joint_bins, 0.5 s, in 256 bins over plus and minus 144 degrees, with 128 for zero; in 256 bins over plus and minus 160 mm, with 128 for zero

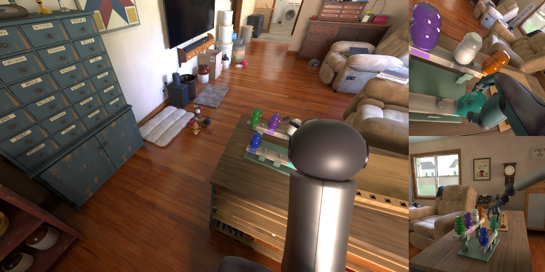R joints -24 36 -31 88 5 26 24, 660 -14 167, 0 1 -100, 91 -42 -1, 40, tips 15 20 124, 25 73 125, 7 76 125, -10 40 60, -21 40 54. Torso joints 624. Base. Camera 17 188 734, 66 30 -69, 41 -91 0

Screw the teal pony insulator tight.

126 147 113 104 134 169 174 67 128 120 131 128 133 130 128 132 130 128 129 126 128 129 126 128 128 128 128
